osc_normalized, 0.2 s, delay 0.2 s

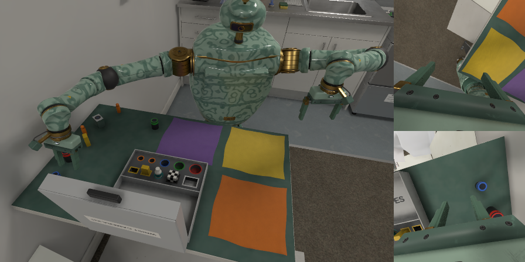R 535 -635 110, 19 -6 -98, -30 -95 0, 52. L 410 275 208, 0 0 -100, 0 -100 0, 110. Base. Camera 1104 -216 798, -73 4 -69, 4 100 1

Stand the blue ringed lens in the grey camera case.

[-0.010, -0.164, -0.045, -0.009, -0.022, 0.000, 0.05, 0.000, 0.000, 0.000, 0.000, 0.000, 0.000, -1.00, 0.000, 0.000, 0.000]
